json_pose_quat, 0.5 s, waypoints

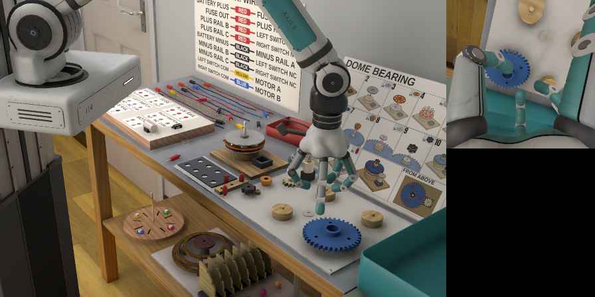R 615 117 107, 0 1 -100, 92 39 0, 46, tips 0 -31 133, 113 -37 129, 18 25 133, -18 25 133, -112 -37 130. Base. Camera 686 -938 682, -24 87 -42, 96 27 0
{"arm": {"position": [0.615, 0.117, 0.107], "rotation": [0.003, -0.551, -0.834, -0.002], "gripper": 0.046, "thumb": [0.000, -0.031, 0.133], "index": [0.113, -0.037, 0.129], "middle": [0.018, 0.025, 0.133], "ring": [-0.018, 0.025, 0.133], "little": [-0.112, -0.037, 0.130]}, "base": [0.000, 0.000, 0.000]}

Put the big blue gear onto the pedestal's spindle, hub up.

{"arm": {"position": [0.648, 0.072, 0.067], "rotation": [-0.001, -0.559, -0.829, 0.003], "ring": [-0.019, 0.025, 0.133], "little": [-0.113, -0.036, 0.129]}}
